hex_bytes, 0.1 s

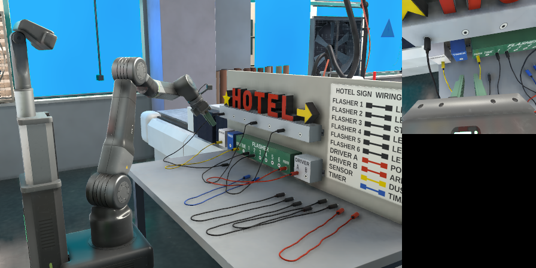R 45 332 1761, 54 82 21, 37 0 -93, 21. Base. Camera 1383, 0 21 98, 100 2 0

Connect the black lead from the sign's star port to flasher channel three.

7538D78957E080382ACED800800800
